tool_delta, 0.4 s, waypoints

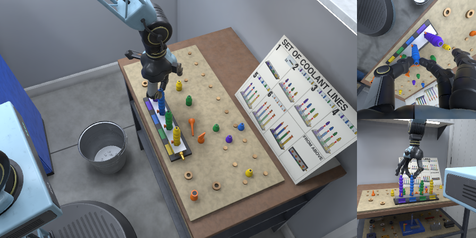R -60 770 636, 2 100 6, 38 -6 92, 10, tips 0 -19 175, 30 95 176, 0 15 177, -30 95 176. Base. Camera 957, 0 83 56, 100 0 0

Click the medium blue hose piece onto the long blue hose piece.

R500500492500500500503t500498499i500500500m500501500r500500500 B500500500
